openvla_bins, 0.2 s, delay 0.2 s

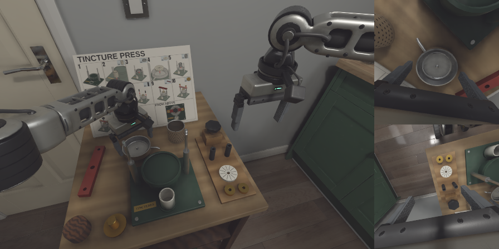R 174 -10 450, 0 73 68, -97 17 -19, 110. L -180 64 635, 0 73 68, -72 47 -50, 110. Base. Camera 1316, 0 -73 -68

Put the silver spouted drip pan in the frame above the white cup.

128 128 128 128 128 128 255 128 131 130 128 128 128 254 128 128 128
